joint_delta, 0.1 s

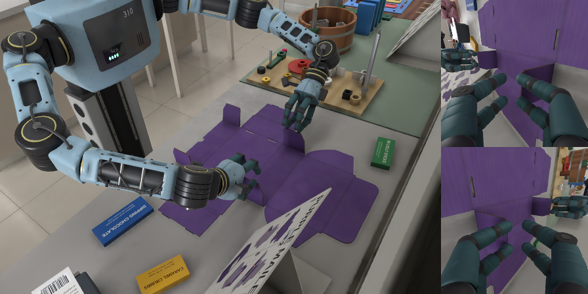R joints 73 33 -83 59 132 -63 -82, 585 -78 890, 0 80 -60, 0 60 80, 12, tips 19 -10 128, 19 18 131, -19 18 131, -19 -10 129. L joints 71 39 -80 56 -48 71 93, 585 149 890, 0 -80 -61, 0 61 -80, 12, tips 19 10 129, 19 -18 131, -19 -18 131, -19 10 128. Torso joints 661. Base. Camera 903 -520 1486, -49 55 -67, 79 61 -8

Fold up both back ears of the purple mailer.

R474437498467484540501509t500491504i500500500m500500500r500490503 L477451492492490451506509t500509503m500500500r500509504 T499 B500500500
